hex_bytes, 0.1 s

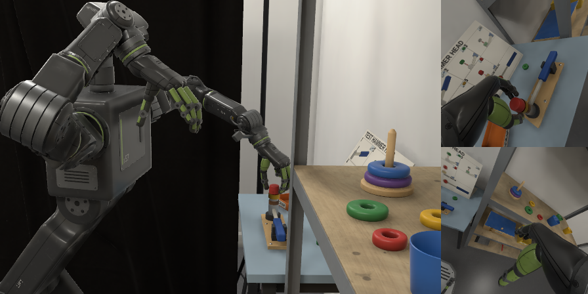R -103 212 1001, 0 100 0, 97 0 -23, 96, tips 15 -12 123, 21 106 124, 4 106 125, -13 107 122, -28 104 102. L 175 520 1506, 0 100 0, -83 0 56, 38, tips 15 -20 125, 23 -73 125, 6 -73 125, -10 -40 66, -21 -39 60. Base. Camera 636, 0 25 97, 100 -1 0

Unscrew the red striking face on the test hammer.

800800800800800800000800800800800800800800800800800800800800800800800800800800800800B257FD7E9800800818800800818800800800800800800800800800800
